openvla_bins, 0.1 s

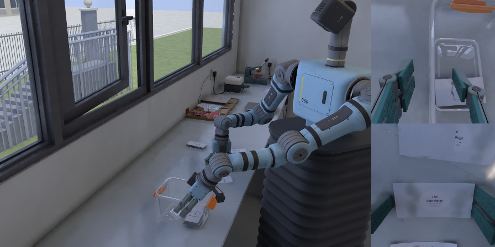R 160 211 1665, -1 93 36, 100 -2 9, 104. L -4 283 1231, -49 67 56, 36 -43 83, 53. Camera 792, 2 -93 -35

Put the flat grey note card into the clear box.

128 128 128 128 128 128 231 128 128 128 128 128 128 114
